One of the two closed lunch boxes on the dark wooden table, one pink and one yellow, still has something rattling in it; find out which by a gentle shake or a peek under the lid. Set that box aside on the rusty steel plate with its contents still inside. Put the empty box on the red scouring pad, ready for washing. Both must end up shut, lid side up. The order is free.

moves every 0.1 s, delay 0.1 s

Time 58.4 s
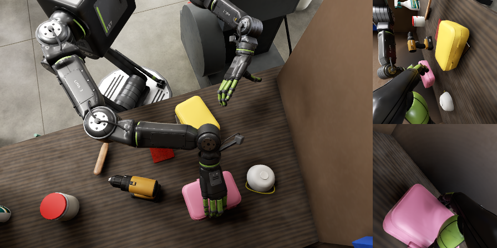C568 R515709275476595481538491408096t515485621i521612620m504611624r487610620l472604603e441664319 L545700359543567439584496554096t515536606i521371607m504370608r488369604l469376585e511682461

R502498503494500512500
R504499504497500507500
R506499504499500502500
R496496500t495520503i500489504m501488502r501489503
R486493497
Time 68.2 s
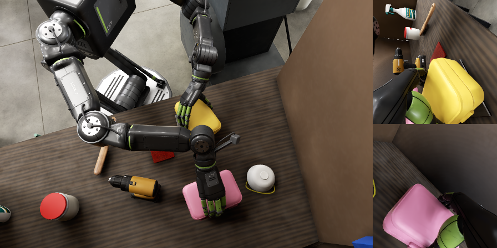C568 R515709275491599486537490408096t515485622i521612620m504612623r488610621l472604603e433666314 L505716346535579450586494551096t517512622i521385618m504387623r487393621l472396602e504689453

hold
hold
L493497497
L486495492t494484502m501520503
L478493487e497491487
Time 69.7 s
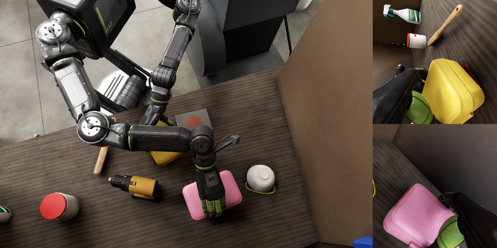C568 R514709275491599486537490408096t515486622i521612620m504612623r488611620l472604603e433666314 L469716322535579450585494552096t515513622i521386619m504387623r487393621l472396602e494674429

L493515498t497484502i499518505m501521503
L498512501
L499507502
L500503502
hold
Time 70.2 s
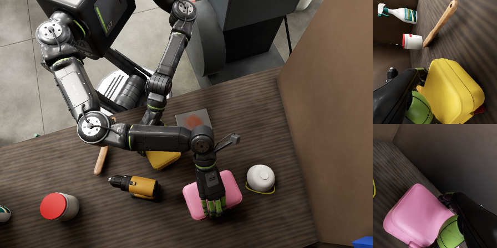C568 R515709275491599486537490408096t515486622i521612620m504612623r488611620l472604603e433666314 L468722322535579450585494552096t515513622i521386619m504387624r487393621l472396602e492677429

hold
Lt498488502i499514505m501516503
L500499501t499496501i500505502m500505501
L499498501t500501499i500499499m500499499r500499500l500499499
Lt500503498i500497498m500497498r500496499l500497498
L499497502t500505497i500496497m500496497r500494497l500494496
Lt500513493i500488490m500486488r500483488l498484487
L500498502t500519487i500488490m500485486r500480485l498486487
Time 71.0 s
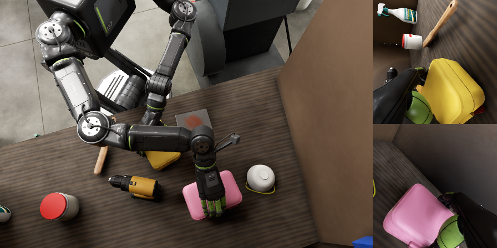C568 R515709275491599486537490408096t515486622i521612620m504612623r488611620l472604603e433666314 L468722322535579450586494552096t515518619i522381616m504382620r487388619l471391599e492677429

L500498501t499515488l499490490
Rt494519502i500488504m502489502r501485504 L500491502t500507493m500496496r500493494l500496495
L500481503t500502497l500496496
L504470506l499496496
L509463509m500501500l499497496e512474506
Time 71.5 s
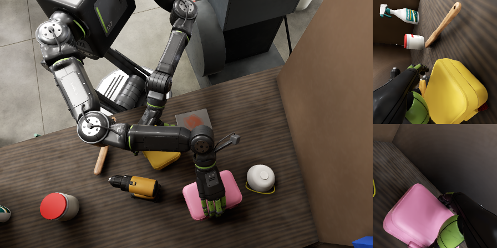C568 R515709275491599486537490408096t515486622i521612620m505612623r488611620l472604603e433666314 L468716322535579450586494552096t515536607i522370607m504369608r487369605l470377586e494673429

L521467515499500500500e518473513
L533475520e521482521
L540484522498500500500e521487524
L542491523498499501500e520494528
L543493524e517500527
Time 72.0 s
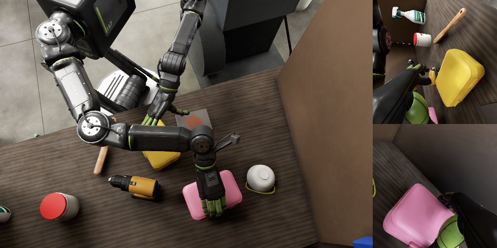C568 R515709275491599486537490408096t515486622i521612620m505612623r488611620l472604603e433666314 L487703332535578448585496552096t515536606i522370607m504370608r487369605l470377586e506663441

L544494523499499500500
L544494522498500500500
L544495522498500500500
L545496520498500499500
L546497518498500498500
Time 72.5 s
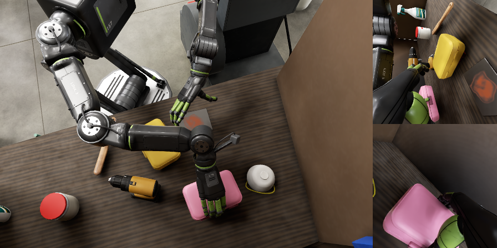C568 R515709275491599486537490408096t515486622i521612620m505612623r488611620l472604603e433666314 L509700343535576446585498553096t515536606i522370607m504370608r487369605l470377586e512666455

L546498517
Rt495519502m500489501 L544498516498499498500
L540498515
L535498513499500499500
L529498511499500499500
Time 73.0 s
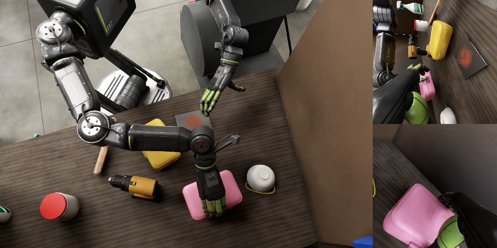C568 R515709275491599486537490408096t515486622i521612620m504612623r488611620l472604603e432666314 L533700351537573443585498553096t515536606i522370607m504370608r487369605l470377586e513668459

L522499509499500499500
L512498505499500499500
hold
hold
L499499502
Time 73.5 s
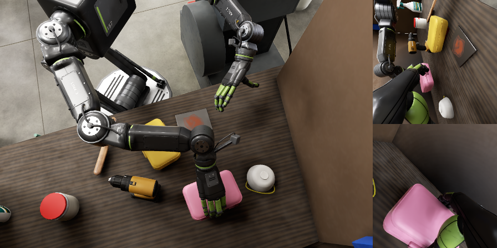C568 R515709275491599486537490408096t515486622i521612620m504612623r488611620l472604603e432666314 L541700353538572442585497553096t515536606i522370607m504370608r487369605l470377586e513668458

R499497502 L500499502
R501496508500499500500t496518502m501489502r500484504 L507498504500497500500
R502494515500498500500 L514496506500495500500
R504492524500497500500 L523494510501492500500
R506490531500495500500 L529493511501490501500
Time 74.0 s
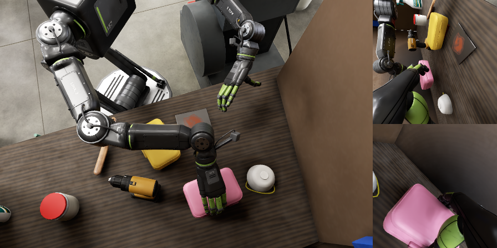C568 R515708279491599486539491408096t515486622i521612620m504612623r488611620l472604603e432665314 L546699355541572445582497557096t515536606i522370607m504370608r487369605l470377586e513667459

R507489538500494500500 L531494512501489501500
R507489542500494500500 L529494511500490501500
R506490544500494500500 L525494509500492500500
R504490545500494500500 L520495508501493500500
R501492546500495500500 L515496507501494500500
